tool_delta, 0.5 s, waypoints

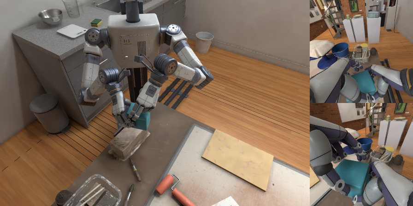R -88 650 522, 63 77 -11, -20 3 -98, 60, tips 14 7 124, 20 82 125, 4 82 125, -13 81 122, -27 79 109. L -79 581 521, -44 89 12, 22 -2 97, 77, tips 15 -3 125, 24 -94 126, 6 -95 125, -10 -40 65, -22 -39 59. Base. Camera 852, 0 73 69, 100 0 0

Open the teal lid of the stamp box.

R500500499500500500485t502545489i500473495m500484497r501492499l500500500 L498500516500501500473t500499500i500516500m500510500r500500501l500500501 B500500500
